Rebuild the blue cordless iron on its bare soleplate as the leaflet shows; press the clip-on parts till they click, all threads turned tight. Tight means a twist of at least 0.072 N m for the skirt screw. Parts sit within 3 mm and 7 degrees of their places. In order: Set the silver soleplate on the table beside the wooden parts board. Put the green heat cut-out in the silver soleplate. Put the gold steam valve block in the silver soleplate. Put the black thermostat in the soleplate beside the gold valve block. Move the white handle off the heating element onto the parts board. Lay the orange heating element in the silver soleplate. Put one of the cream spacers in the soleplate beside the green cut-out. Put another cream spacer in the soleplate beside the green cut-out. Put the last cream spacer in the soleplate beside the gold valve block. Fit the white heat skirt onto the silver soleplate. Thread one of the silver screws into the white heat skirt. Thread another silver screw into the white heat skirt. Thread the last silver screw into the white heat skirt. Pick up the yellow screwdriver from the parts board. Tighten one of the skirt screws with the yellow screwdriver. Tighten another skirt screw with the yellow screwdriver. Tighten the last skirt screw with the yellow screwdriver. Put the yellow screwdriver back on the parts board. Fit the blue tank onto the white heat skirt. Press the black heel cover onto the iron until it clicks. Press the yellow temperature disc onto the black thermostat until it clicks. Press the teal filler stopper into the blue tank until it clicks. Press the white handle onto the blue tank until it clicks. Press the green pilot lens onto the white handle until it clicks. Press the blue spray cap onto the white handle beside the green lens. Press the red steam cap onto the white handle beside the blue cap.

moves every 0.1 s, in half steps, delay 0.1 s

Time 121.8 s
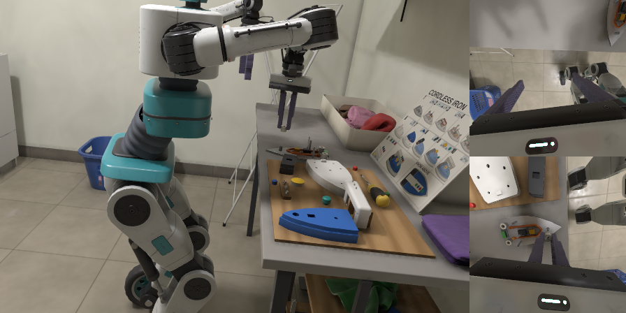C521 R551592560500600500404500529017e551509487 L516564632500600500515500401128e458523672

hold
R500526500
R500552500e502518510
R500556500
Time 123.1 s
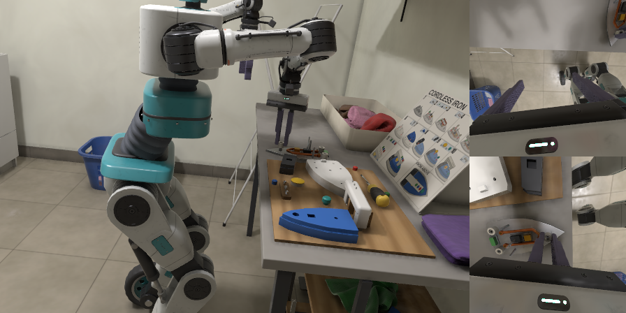C521 R550606560500600500404500529017e552516489 L516564632500600500515500401128e458523672

R500512500
R500508500
hold
hold
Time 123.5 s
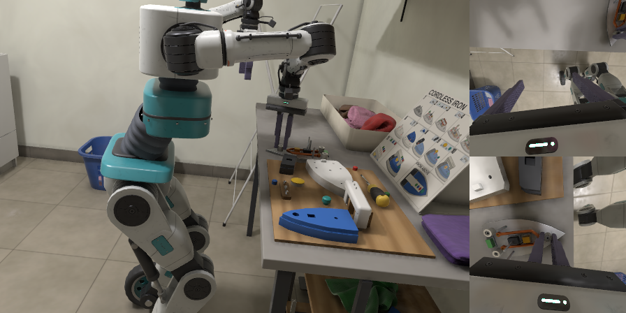C521 R550610560500600500404500529017e552517489 L516564632500600500515500401128e458523672

R500502500500500500510
R500502500500500500508
hold
hold
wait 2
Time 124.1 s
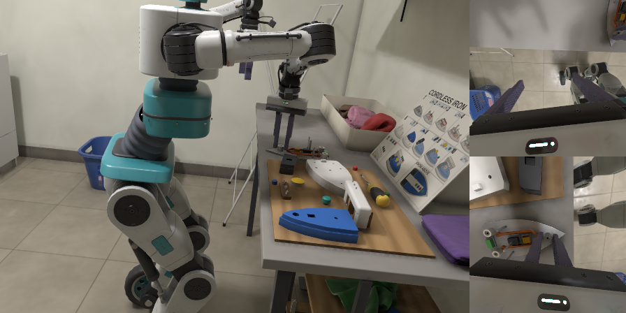C521 R550610560500600500404500529025e552517489 L516564632500600500515500401128e458523672

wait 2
R505470494500498500500
R511440483500496500500
R529440457500490500500
R546458430500482500500
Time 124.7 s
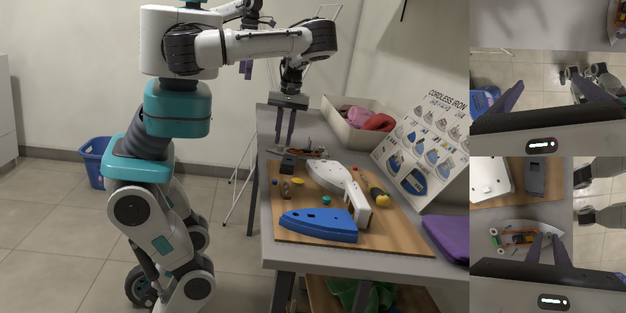C521 R552603559500600500404500528025e552514487 L516564632500600500515500401128e458523672

R558478416500478500500
R561494411499476502500
R563500409499476502500
R564502408498476499500
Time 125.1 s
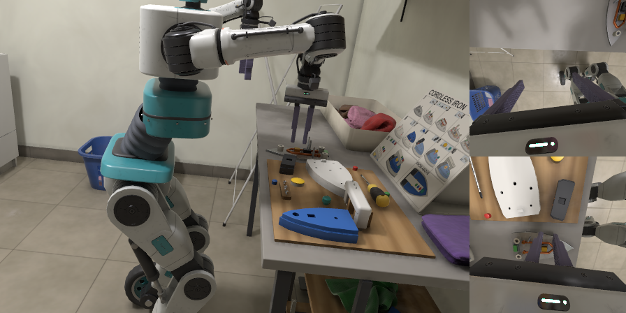C521 R563598541500600500401500512025e552512469 L516564632500600500515500401128e458523672

R561502408498476499500
R557502413500476500500e485502439
R548504428500480500500
R537504448498486499500
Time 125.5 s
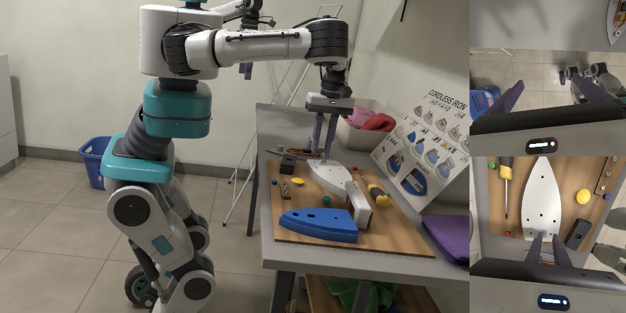C521 R577598521500600501400500494025e549514453 L516564632500600500515500401128e458523672

R520504472
hold
R500500500
hold
R500500500500500500540
